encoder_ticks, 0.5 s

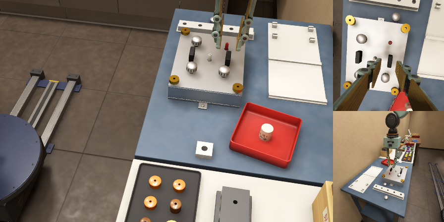R joints -4 55 80 0 45 94, 950 63 132, 0 0 -100, 100 0 0, 42. Torso joints 227. Camera 916 -806 782, -10 66 -74, 99 17 1
2003,2671,2960,2048,2561,3120,42,227

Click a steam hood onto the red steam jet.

1924,2698,2916,2049,2578,3198,42,227
